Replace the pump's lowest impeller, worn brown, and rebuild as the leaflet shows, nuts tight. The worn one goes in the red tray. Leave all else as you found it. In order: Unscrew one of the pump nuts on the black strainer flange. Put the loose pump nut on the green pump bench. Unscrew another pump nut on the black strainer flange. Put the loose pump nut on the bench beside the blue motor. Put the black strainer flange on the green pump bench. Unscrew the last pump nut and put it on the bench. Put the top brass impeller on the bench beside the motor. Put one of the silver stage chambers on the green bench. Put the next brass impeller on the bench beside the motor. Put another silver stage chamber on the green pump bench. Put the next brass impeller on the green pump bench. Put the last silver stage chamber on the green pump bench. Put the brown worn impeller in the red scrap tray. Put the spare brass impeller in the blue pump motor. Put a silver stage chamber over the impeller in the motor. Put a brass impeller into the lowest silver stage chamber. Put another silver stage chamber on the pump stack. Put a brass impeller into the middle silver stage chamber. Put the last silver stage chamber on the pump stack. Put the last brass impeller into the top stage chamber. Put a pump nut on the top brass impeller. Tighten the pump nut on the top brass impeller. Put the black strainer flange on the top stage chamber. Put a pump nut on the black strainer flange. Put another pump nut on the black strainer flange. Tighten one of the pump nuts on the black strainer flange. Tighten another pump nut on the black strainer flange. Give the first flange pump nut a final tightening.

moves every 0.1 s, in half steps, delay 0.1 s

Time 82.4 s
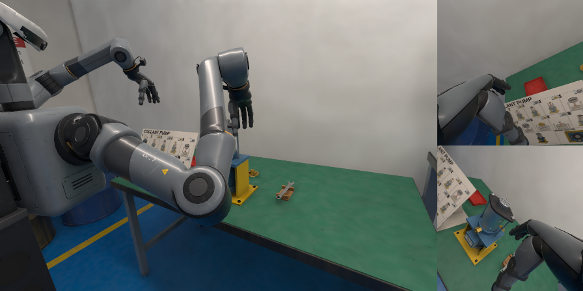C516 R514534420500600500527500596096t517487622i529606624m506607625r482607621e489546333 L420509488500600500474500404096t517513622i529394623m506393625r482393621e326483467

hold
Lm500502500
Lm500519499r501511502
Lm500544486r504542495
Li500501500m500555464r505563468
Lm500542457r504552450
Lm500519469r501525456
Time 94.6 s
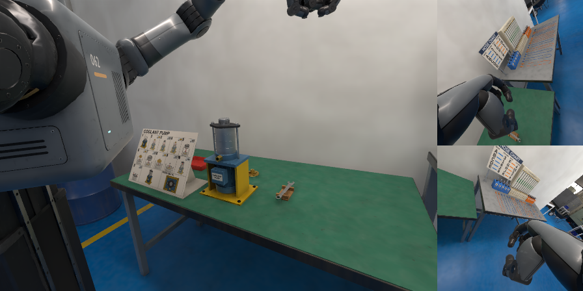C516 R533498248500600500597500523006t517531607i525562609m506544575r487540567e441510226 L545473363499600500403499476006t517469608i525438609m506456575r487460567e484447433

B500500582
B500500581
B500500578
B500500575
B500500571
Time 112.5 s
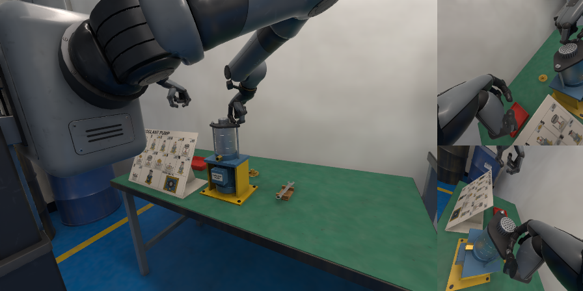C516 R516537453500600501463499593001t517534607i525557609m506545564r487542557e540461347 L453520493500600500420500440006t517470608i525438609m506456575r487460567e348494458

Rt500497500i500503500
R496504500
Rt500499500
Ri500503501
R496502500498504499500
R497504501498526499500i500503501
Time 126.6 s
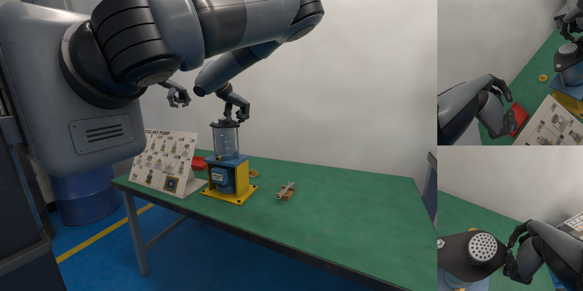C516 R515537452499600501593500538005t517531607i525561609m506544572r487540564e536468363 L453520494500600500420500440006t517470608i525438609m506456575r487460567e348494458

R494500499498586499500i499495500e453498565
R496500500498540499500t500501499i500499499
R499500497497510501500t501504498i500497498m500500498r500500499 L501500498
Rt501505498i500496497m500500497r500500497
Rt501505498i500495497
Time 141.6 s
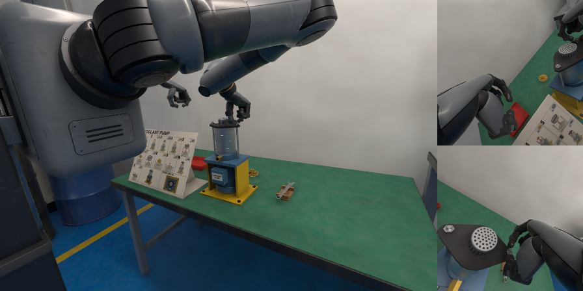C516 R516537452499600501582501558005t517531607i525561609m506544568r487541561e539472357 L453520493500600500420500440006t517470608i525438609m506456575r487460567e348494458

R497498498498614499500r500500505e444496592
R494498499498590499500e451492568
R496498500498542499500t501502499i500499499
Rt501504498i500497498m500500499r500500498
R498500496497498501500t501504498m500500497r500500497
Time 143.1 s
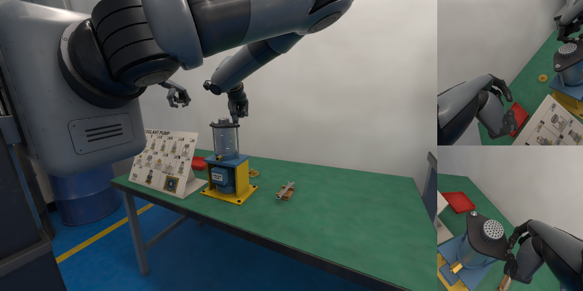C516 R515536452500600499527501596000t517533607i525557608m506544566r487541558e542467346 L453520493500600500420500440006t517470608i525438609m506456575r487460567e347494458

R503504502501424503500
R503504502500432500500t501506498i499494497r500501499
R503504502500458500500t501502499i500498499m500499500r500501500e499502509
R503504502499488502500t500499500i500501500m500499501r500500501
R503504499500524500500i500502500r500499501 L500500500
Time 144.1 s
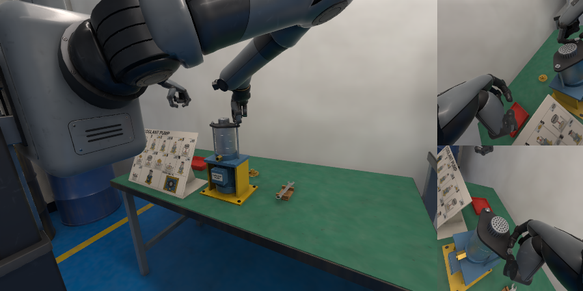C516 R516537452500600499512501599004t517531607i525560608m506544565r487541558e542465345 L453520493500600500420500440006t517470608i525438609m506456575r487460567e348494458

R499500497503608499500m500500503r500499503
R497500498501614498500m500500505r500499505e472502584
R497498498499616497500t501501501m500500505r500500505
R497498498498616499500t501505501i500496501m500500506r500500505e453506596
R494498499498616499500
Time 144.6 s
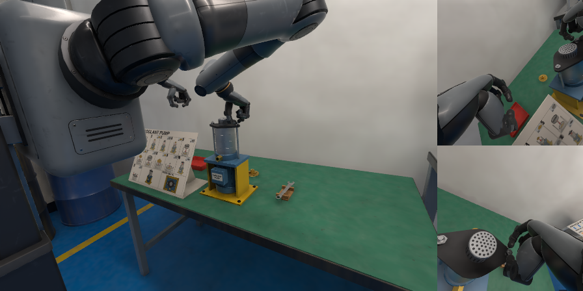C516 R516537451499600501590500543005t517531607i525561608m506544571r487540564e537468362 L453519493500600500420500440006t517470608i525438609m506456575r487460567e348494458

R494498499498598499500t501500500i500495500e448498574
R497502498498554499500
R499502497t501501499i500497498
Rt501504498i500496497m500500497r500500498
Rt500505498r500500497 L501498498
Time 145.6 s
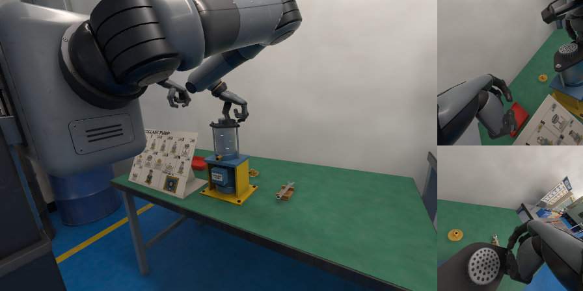C516 R515536452500600500598500518000t517534607i525557609m506544570r487540562e533466368 L453520494500600500420500440006t517470608i525438609m506456575r487460567e348494458

R503504502497384501500
R503504502499386502500t502508497i499492496m500501498r500501498e528498416
R503506502499392502500
R503506502499398502500t502509496i499491495m500501498r500501498e506484459
R503504502501412503500
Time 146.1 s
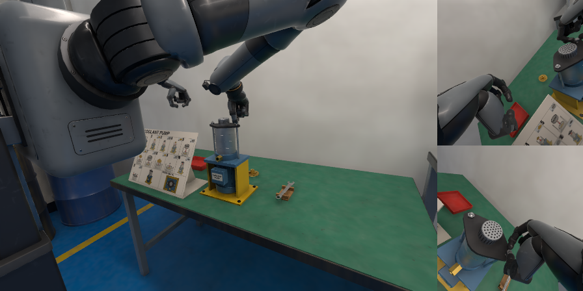C516 R515536452500600499532501595001t517533607i525557609m506545566r487541559e541465347 L453520493500600500420500440006t517470608i525438609m506456575r487460567e348494458

R503504502502426501500
R503506502500432500500m500500498r500501498
R502506501500448500500t501505499i500496498m500500499r500500499
R502508501499474502500t500499500i500500501m500500501r500500501e499506509
R503508502499510502500i500501500e496490502
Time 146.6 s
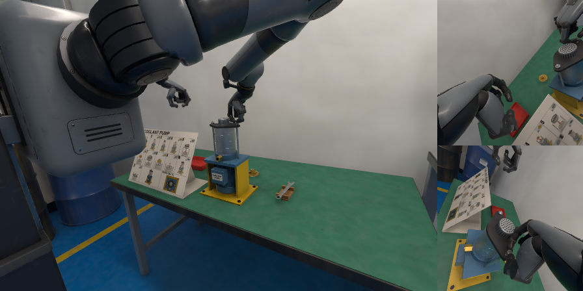C516 R515536453501600500465500594001t517533607i525557609m506545564r486543557e541463346 L453519493500600500420500440006t517470608i525438609m506456575r487460567e348494458

R503510499498544499500t499498500i500502500m500500501e496484495
R501506498501564498500t499498500i500503500e506510487
R499500497501574498500t500498500e516550489
R502500497503590499500e513560506
R504500498503606499500
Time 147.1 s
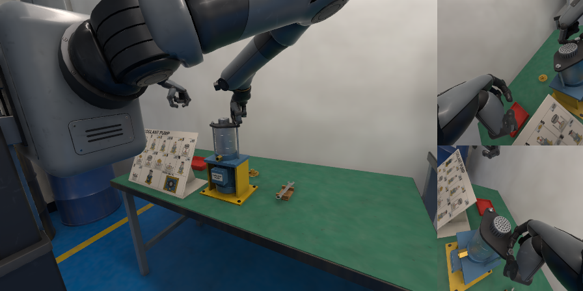C516 R515537452500600499504501600005t516531607i525559609m506545565r487542559e542466345 L453520494500600500420500440006t517470608i525438609m506456575r487460567e348494458

R501498498503614499500t500501500i500501499m500500501r500499501
R497496498501616498500e476508581
R497496498499616497500i500501500m500499504r500499503e463500595
R497498498499616497500t501503501i500497501m500499509r500499507e452492597
R497498498499616497500t501505501i500496501r500499507
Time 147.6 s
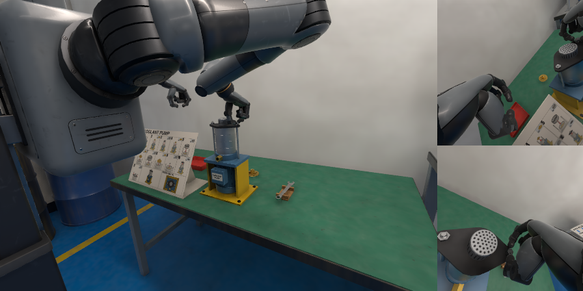C516 R515537451499600500588501547005t516531607i525561608m506545567r487541560e538472361 L453519494500600500420500440006t517470608i525438609m506456575r487460567e348494458

R496498500499606497500t501500500i500495500e444490580
R496500500498562499500t501501499i500499499
R499498497t501504498i500496497m500500499r500500499
R500498496498500499500t501508497i499492495m500500497r500500497
R499498497t501506497i500493496
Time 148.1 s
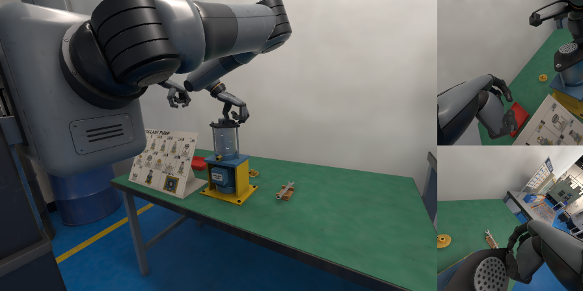C516 R515537451500600500598500479002t517533607i525558609m506544575r487540567e528470376 L453520494500600500420500440006t517470608i525438609m506456575r487460567e348494458

R498498499500496500500t501507497m500500497r500500497
R500500500500486500500t501508497i499493496m500500497r500500497
R502500501500446500500i499492496m500500497r500500497e521482466
R504500500499408502500t501508497m500500497r500500497
R504500500499392502500t502509496i499491495m500500497r500500497
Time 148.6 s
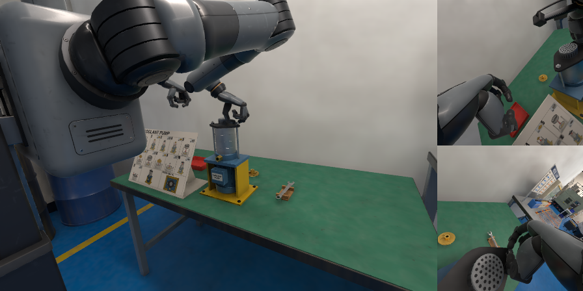C516 R515537452500600500600500498000t517534607i525557609m506544570r487541562e530468373 L453520494500600500420500440006t517470608i525438609m506456575r487460567e348494458

R504500500499388502500m500500497
R503502502499386502500t502510496i499490495m500500497r500501498
R502502504500388500500m500500497r500501498
R502502504502394501500e519500434
R502502504501402503500
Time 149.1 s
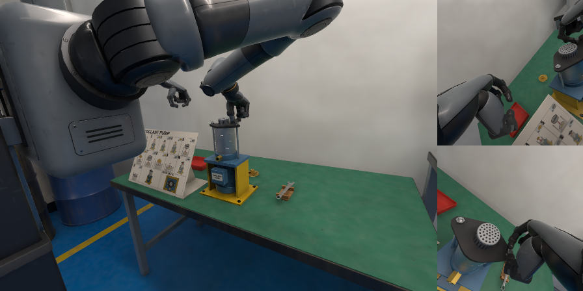C516 R515537452501600499552500585000t516534607i525557609m506544565r487541558e541468350 L453520493500600500420500440006t517470608i525438609m506456575r487460567e348494458

R503500502501430503500i499490494m500501499r500501499
R503498502502464501500
R502496504500484500500
R503494502499490502500
R502494501499494502500
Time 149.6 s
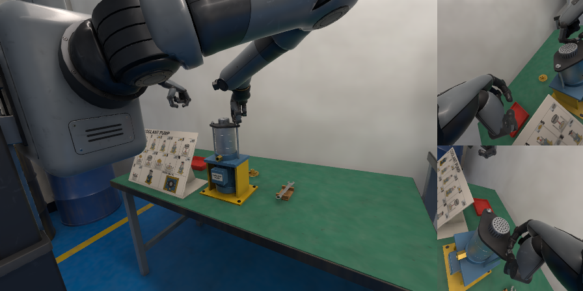C516 R515536452501600500499500600001t516534607i525557609m506545563r486542556e543466344 L453520494500600500420500440006t517470608i525438609m506456575r487460567e348494458

R502496501500496500500
R502496501
R502494501
hold
hold
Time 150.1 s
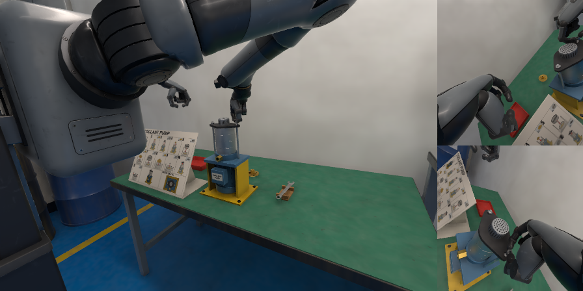C516 R515535453500600500496500600001t516534608i525557609m506545563r486542556e542466344 L453520493500600500420500440006t517470608i525438609m506456575r487460567e348494458

hold
R500488500 L520506486t500502500i500498500
R500476500 L544510471
R501474498t503509496i500492495e495482497 L566514458t500501500
R504476498 L578518449500502500500
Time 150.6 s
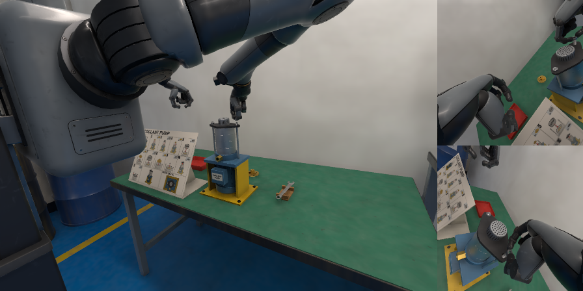C516 R515532453501600500496500600001t516534608i525557609m506545563r486542556e542465343 L457521490500600500420500440008t517471608i525437609m506456575r487460567e351496460

R516484489500502500500t503508496 L586518445
R534498479500506500500 L584518444
R554524465499506502500 L580520446
R568546457499506502500 L572520451
R576558453500508500500e507514455 L555522463501502498500
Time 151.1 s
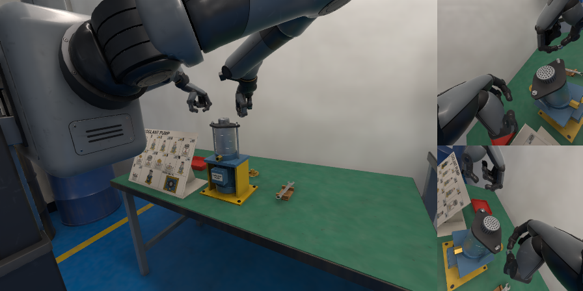C516 R523531448500600500499500600001t517534608i525557609m506545563r486542556e543464338 L479526476500600500419500441008t517471608i525436609m506456575r487460567e372505466

R579558452500508500500 L532522478
R576558453500508500500 L513514489
R574560452500508500500
R576558453500508500500
R579558452500508500500
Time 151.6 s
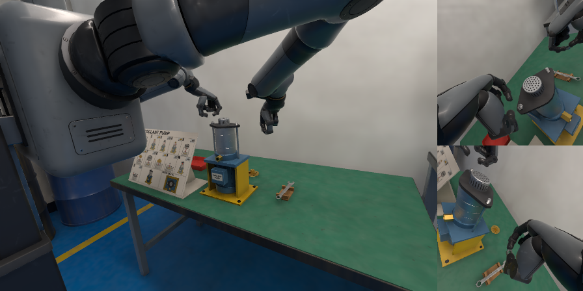C516 R544547435500600500506500600001t517534608i525557609m506545563r486542556e544469326 L488530471500600500419500442008t517471608i525436609m506456575r487460567e381508466

R579560452501508498500
R578560454501508498500e501514487
R575560454500508500500
R575560454500508500500
R572566455500508500500
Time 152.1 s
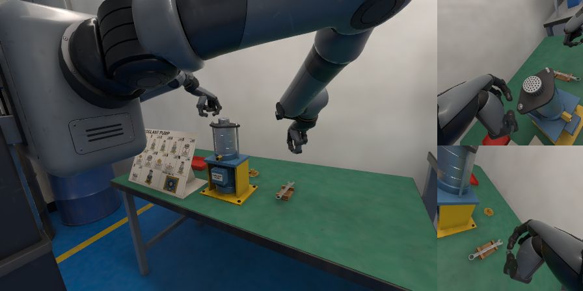C516 R565563423500600500514500599001t517534607i525557609m506545563r486542556e545473321 L488530471500600500419500442008t517471608i525436609m506456575r487460567e380508466

R567572459500508500500
R561580462500508500500
R553586467501508498500e504540524
R544594473501510498500
R536598480500510500500
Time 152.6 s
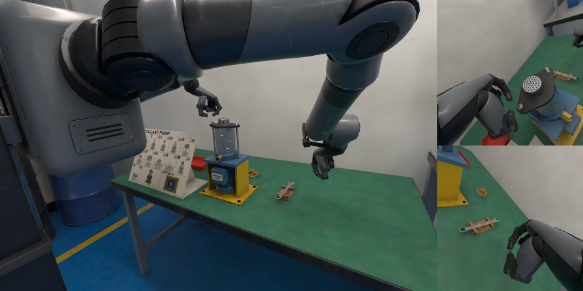C516 R583584412500600500521500598001t517534607i525557609m506545563r486542556e546483324 L488530471500600500419500442008t517471608i525436609m506456575r487460567e380508466

R526598485500508500500
R517594492499506497500
R509576496499506497500
R504552500
R502524501
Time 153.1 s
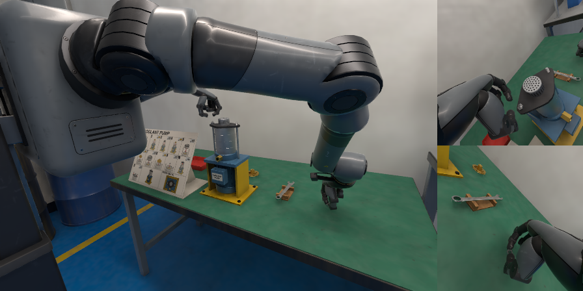C516 R589609408500600500528500596001t517534607i525557609m506545563r486542556e544501331 L488530471500600500419500442008t517471608i525436609m506456575r487460567e380508466

R500508500
hold
hold
hold
L504504498
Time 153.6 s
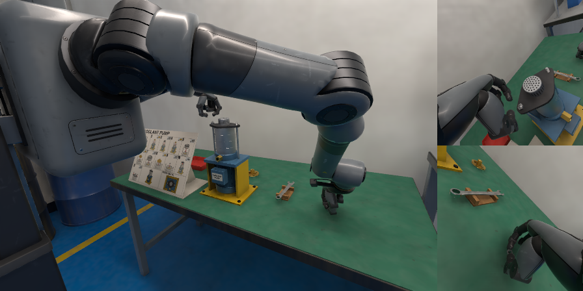C516 R589613408500600500529500596001t517534607i525557609m506545563r486542556e543505332 L488530471500600500419500442008t517471608i525436609m506456575r487460567e380508466

L505506496
L506508494
L506508494
L505508496
L505508496
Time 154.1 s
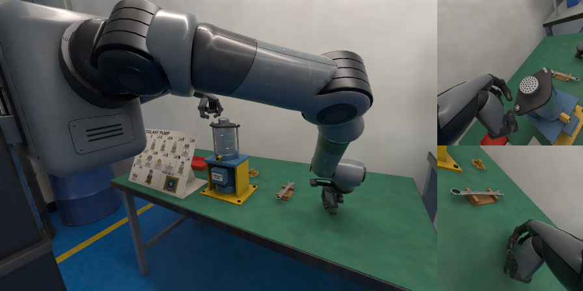C516 R589613408500600500529500596001t517534607i525557609m506545563r486542556e543505332 L489532469500600500419500442008t517471608i525436609m506456575r487460567e382509466

L503510495
L501512498
L500512500
L500510500
L500510500
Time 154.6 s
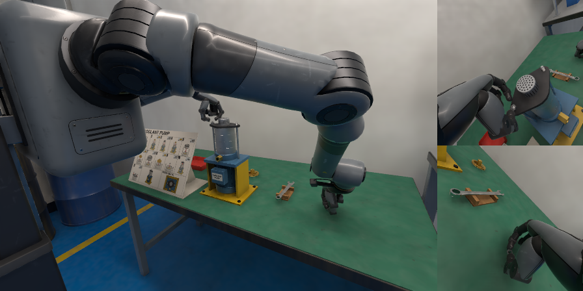C516 R589613408500600500529500596001t517534607i525557609m506545563r486542556e543505332 L490535469500600500419500442008t517471608i525436609m506456575r487460567e382510466

L500510500
L500508500
L498508499
L498508499
L500506500
